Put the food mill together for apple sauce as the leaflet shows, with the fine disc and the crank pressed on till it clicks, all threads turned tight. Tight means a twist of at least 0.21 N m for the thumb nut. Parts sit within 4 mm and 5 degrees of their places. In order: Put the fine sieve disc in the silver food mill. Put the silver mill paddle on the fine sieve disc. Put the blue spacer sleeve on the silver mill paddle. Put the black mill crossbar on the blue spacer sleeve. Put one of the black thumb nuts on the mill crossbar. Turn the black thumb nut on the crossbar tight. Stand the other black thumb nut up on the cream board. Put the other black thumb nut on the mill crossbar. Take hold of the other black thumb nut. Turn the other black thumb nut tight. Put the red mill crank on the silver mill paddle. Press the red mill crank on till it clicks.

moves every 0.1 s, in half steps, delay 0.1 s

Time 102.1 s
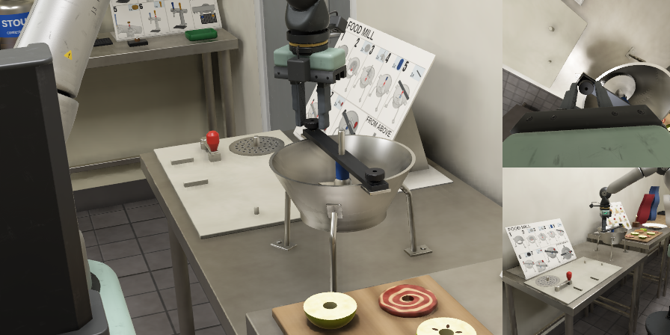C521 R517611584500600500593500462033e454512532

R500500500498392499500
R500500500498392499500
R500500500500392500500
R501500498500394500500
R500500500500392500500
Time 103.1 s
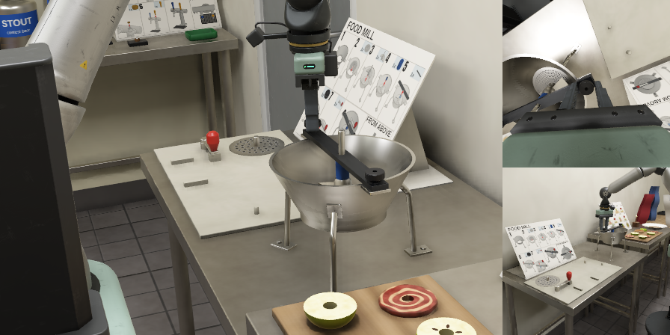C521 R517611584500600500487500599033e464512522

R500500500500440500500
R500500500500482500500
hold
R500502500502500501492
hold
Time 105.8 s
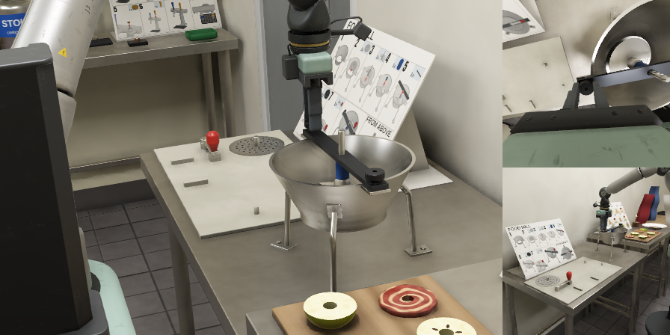C521 R518611584500600500495500400025e448515540

R498500499500608500500
R498500499500608500500
R498500499500608500500
R498500499500608500500
R498500499500606500500e474520533
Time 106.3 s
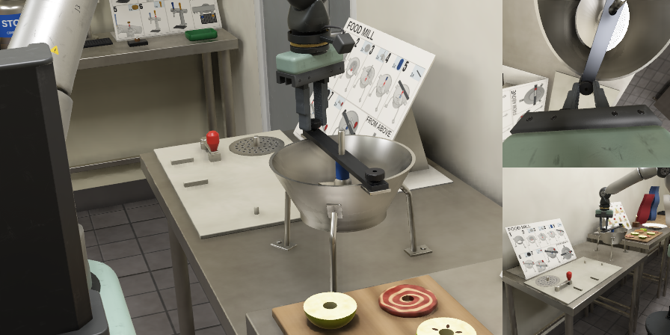C521 R518611584500600500411500454025e442518547

R497500501500608500500
R499500502500608500500
R500500500500606500500
R500500500500600500510
R500500500500562500508
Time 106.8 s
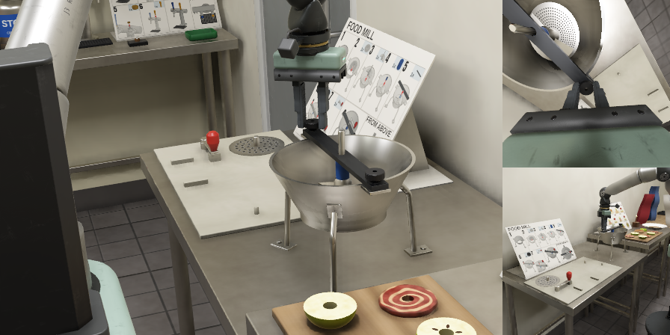C521 R517611584500600500415500552028e436524555

R500500500498512499500
R500500500498454499500
R500500500500412500500
R501500498500394500500
R500500500500392500500
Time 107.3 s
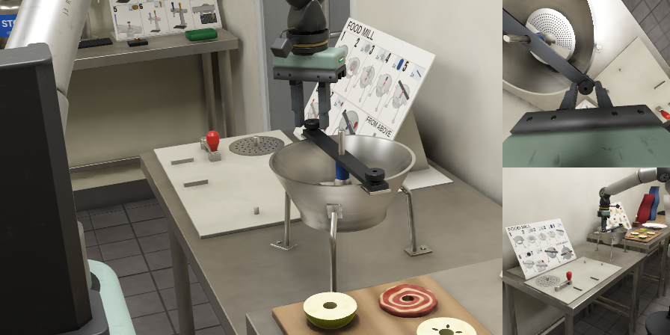C521 R517611584500600500404500527033e439521551

R500500500500392500500
R500500500500392500500
R500500500500392500500
R500500500499392502500
R500500500500392500500
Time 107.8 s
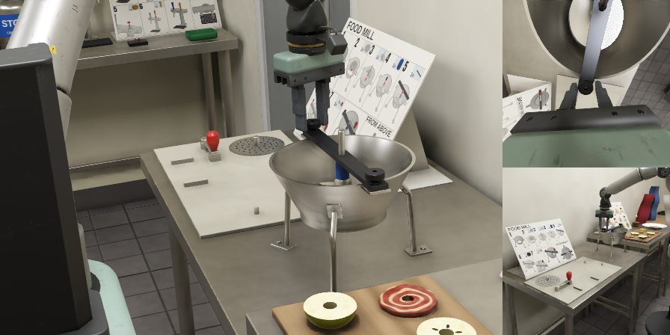C521 R517611584500600500429500430033e445516544

R500500500500394500500
R500500500500394500500
R502500501500392500500
R500498500500392500500
R498500499500392500500
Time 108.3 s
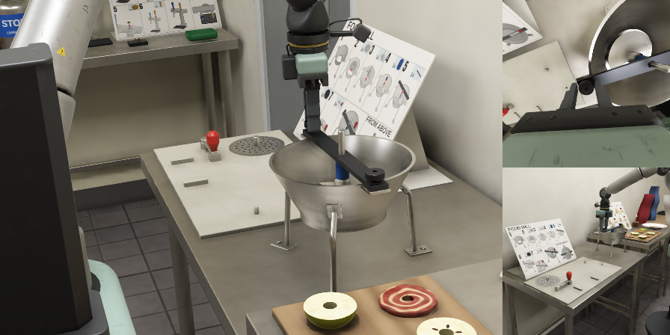C521 R517611584500600500524500403033e450513537

R500500500500392500500
R500500500498392499500
R500500500498394499500
R500500500500392500500
R500500500500392500500
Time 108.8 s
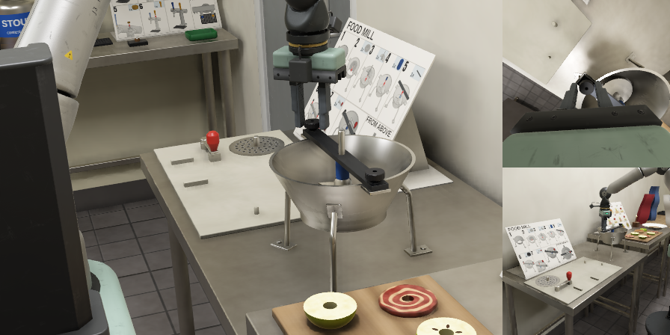C521 R517611584500600500596500472033e455512531

R500500500500394500500
R500500500500392500500
R500500500500392500500
R500500500498392499500
R500500500498392499500
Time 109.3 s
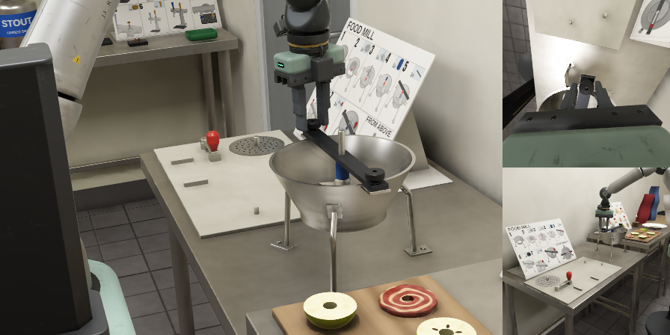C521 R517611584500600500572500569033e460512526

R500500500500392500500
R500500500500394500500
R500500500500394500500
R500500500499400502486
R501500498500440500500
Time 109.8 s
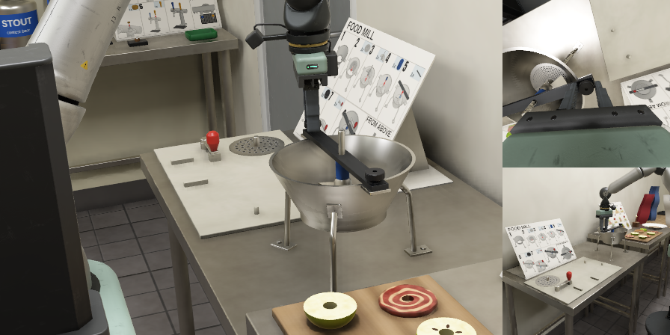C521 R517611584500600500478500598033e466512522

R500502500500482500500
R500502500500498500500
hold
R500502500500500500492
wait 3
R500502500500548500500
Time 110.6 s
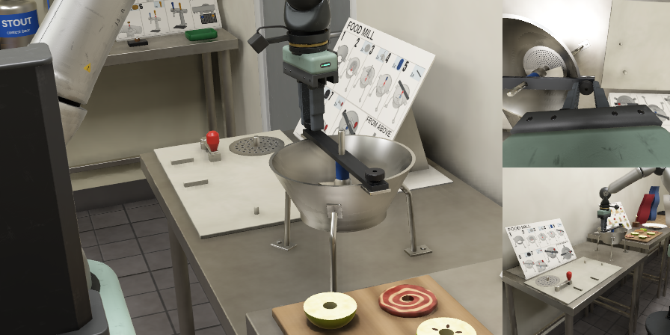C521 R517611584500600500461500592026e466512521

R500502500500594500500
R500502500500606500504
R500502500500608500500
R500500500500608500500
R500500500500608500500
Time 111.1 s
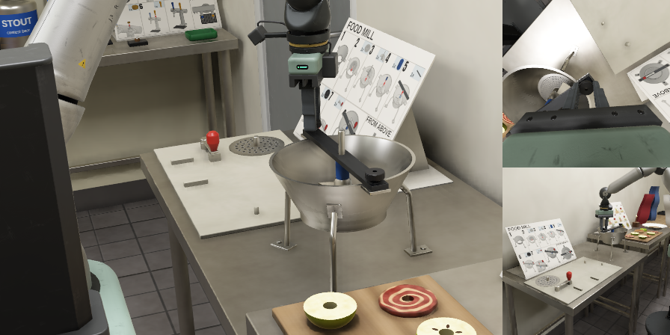C521 R517611584500600500546500589025e461512526

R501500498500608500500
R501500498500608500500
R501500498500608500500
R501500498500608500500
R499500497500608500500
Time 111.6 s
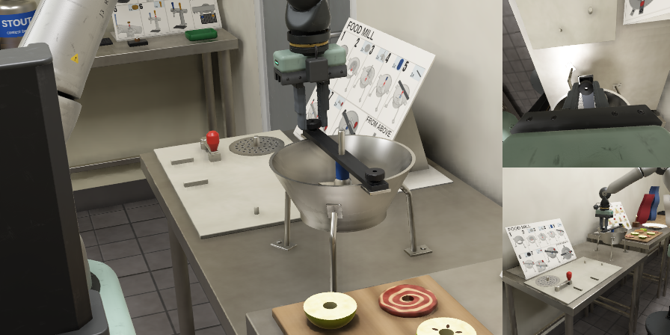C521 R517611584500600500600500505025e456512531

R499500497500608500500
R499500497500608500500
R499500497500608500500
R498500499500608500500
R498500499500608500500
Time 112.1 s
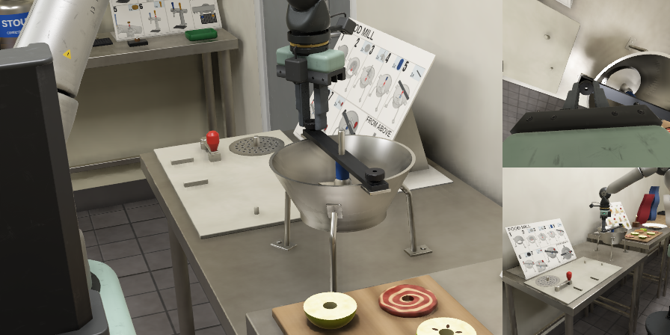C521 R518611584500600500555500416025e451513537

R498500499500608500500
R498500499500608500500
R498500499500608500500
R498500499500608500500
R498500499500608500500
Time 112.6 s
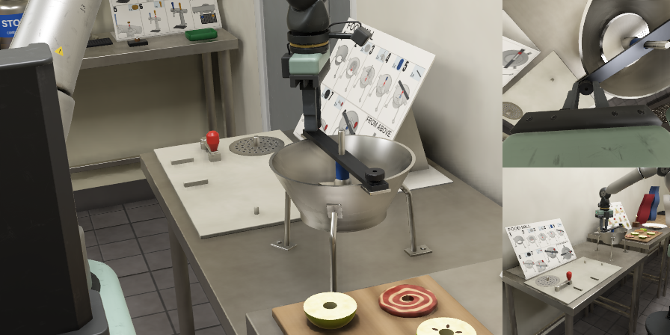C521 R518611584500600500455500411025e445516543

R498500499500608500500
R498500499500608500500
R498500499500606500500
R498500499500606500500
R500500500500608500500
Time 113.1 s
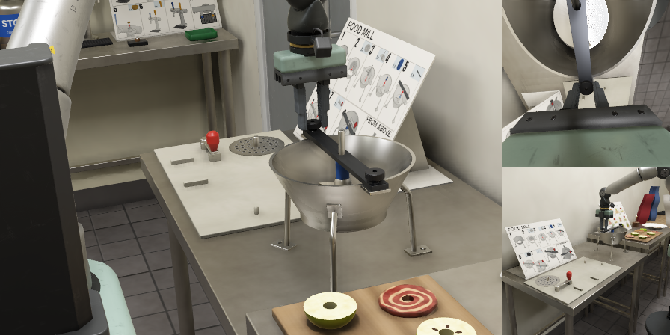C521 R517611584500600500400500493025e440520550

R500500500500608500500
R500500500500600500510
R500500500500562500508
R500500500500512500500
R500502500500454500500e504494495
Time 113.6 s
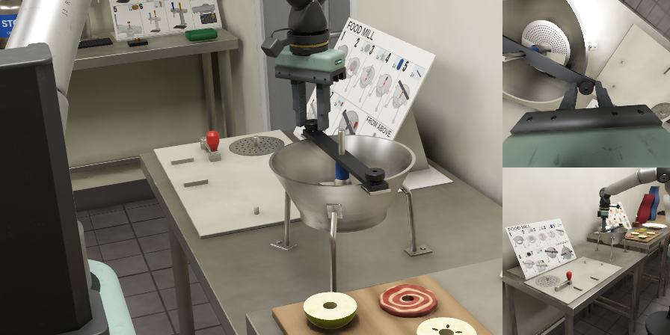C521 R517611584500600500425500566033e437524555

R500502500500412500500
R500500500500396500500
R501498498500392500500
R500500500500392500500
R500500500500392500500
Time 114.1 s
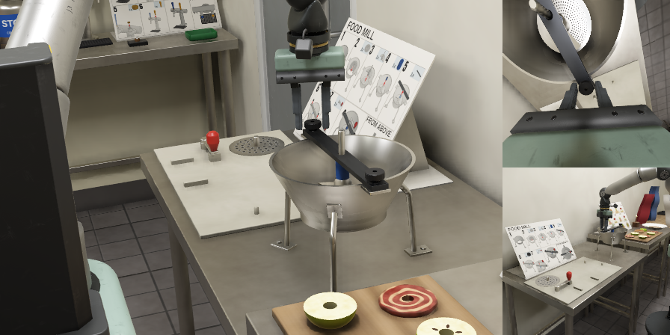C521 R517611584500600500401500485033e441519549

R500498500500392500500
R500500500500392500500
R500500500500392500500
R500500500500392500500
R500500500500392500500
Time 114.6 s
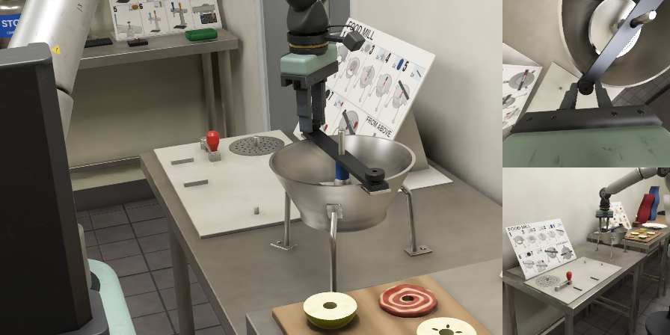C521 R517611584500600500463500407033e447515541

R500500500500394500500
R500498500500394500500
R500500500500392500500
R500500500500392500500
R500500500500392500500
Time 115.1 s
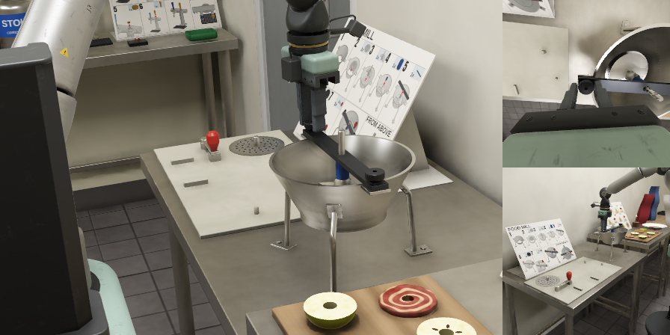C521 R517611584500600500562500421033e452513535

R500500500498392499500
R500500500498392499500
R500500500500394500500
R500500500500394500500
R500500500500392500500
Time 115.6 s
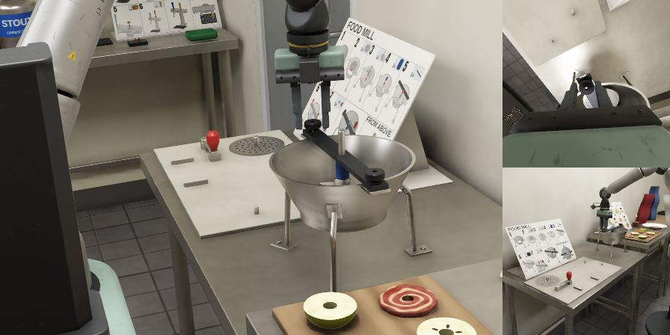C521 R517611584500600500599500513033e457512530

R500500500500392500500
R501500498500392500500
R500500500500392500500
R500500500500392500500
R500500500500392500500
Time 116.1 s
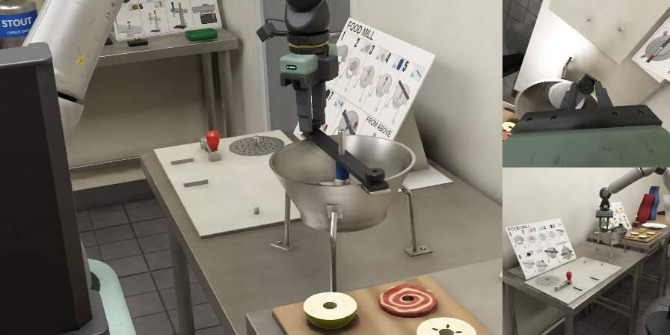C521 R517611584500600500538500592033e463512524

R500500500500392500500
R500500500500402500486
R500500500500440500500
hold
hold
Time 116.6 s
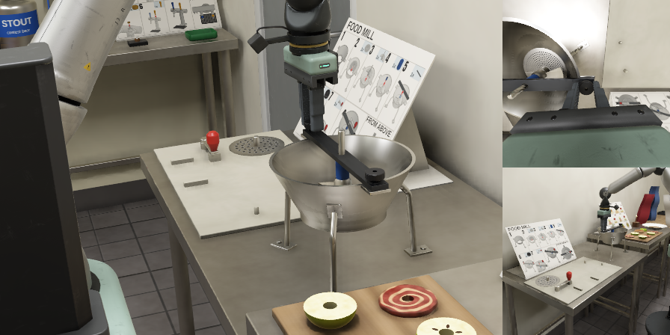C521 R517611584500600500461500592026e466512521

R500502500500502500492
hold
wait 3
R500502500500546500500
R500502500500592500500
R500502500500608500500
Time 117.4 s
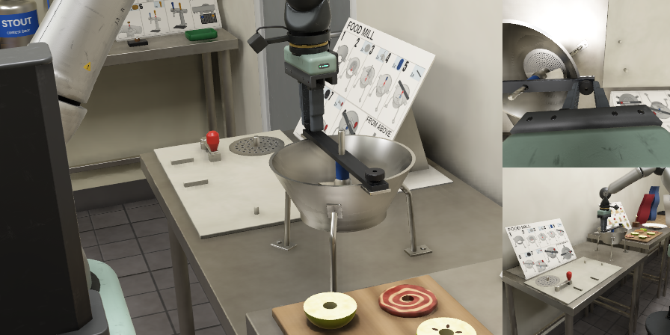C521 R517611584500600500485500599026e464512523

R500502500500608500500
R500502500500608500500
R500500500500610500500
R500500500500610500500
R500500500500608500500
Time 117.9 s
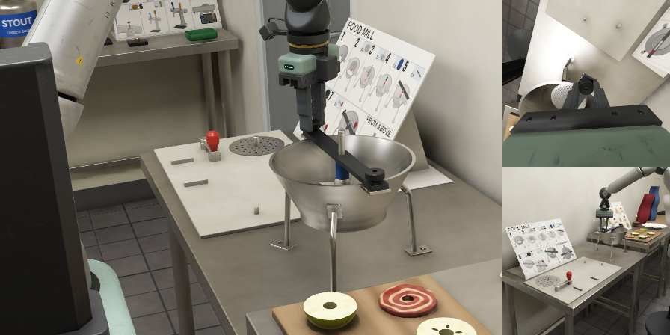C521 R517611584500600500578500563026e459512528

R500500500500608500500
R501500498500608500500
R499500497500608500500
R498500499500608500500
R500500500500608500500
